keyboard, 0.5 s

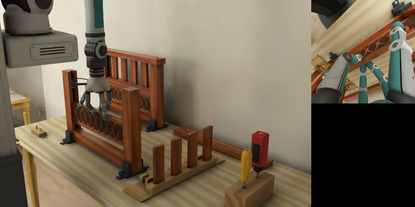R -236 460 1369, -1 100 -2, 74 2 68, 11, tips 0 -15 147, 98 -32 141, 8 11 146, -8 11 146, -98 -32 141. Base. Camera 650, 0 30 95, 100 1 0

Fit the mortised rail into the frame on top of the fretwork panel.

> z20 thumb 0 -13 1 index 7 -2 -6 middle 7 11 1 ring -7 11 1 little -7 -2 -6
